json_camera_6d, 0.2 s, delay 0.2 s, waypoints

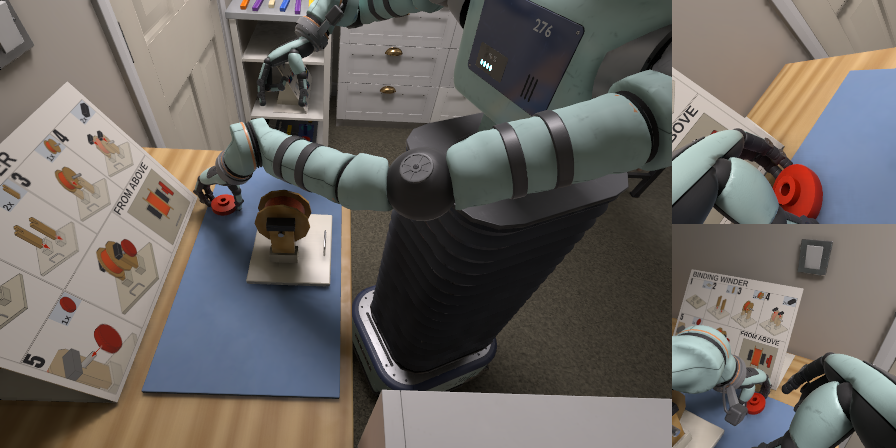R -100 -231 662, -2 98 19, -100 -2 0, 40, tips 13 3 105, 13 75 105, 5 37 62. L -233 -44 732, -4 66 75, 96 22 -14, 49, tips 13 -7 105, 20 -68 105, 5 -68 106. Base. Camera 548, 4 -66 -75
{"right": {"position": [-0.100, -0.231, 0.662], "rotation": [-0.002, 0.189, -0.982, -1.000, -0.018, -0.001], "gripper": 0.040, "thumb": [0.013, 0.003, 0.105], "index": [0.013, 0.075, 0.105], "middle": [0.005, 0.037, 0.062]}, "left": {"position": [-0.233, -0.044, 0.732], "rotation": [0.260, -0.722, 0.642, 0.965, 0.224, -0.138], "gripper": 0.049, "thumb": [0.013, -0.007, 0.105], "index": [0.020, -0.068, 0.105], "middle": [0.005, -0.068, 0.106]}, "base": [0.000, 0.000, 0.000]}

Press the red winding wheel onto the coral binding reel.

{"right": {"position": [-0.100, -0.231, 0.662], "rotation": [-0.008, 0.190, -0.982, -1.000, -0.025, 0.003], "gripper": 0.040, "thumb": [0.013, 0.003, 0.105], "index": [0.013, 0.076, 0.105], "middle": [0.005, 0.036, 0.061]}, "left": {"position": [-0.232, -0.044, 0.732], "rotation": [0.271, -0.715, 0.645, 0.962, 0.226, -0.153], "gripper": 0.029, "thumb": [0.015, -0.041, 0.096], "index": [0.018, -0.050, 0.102], "middle": [0.005, -0.051, 0.100]}, "base": [0.001, 0.001, -0.001]}
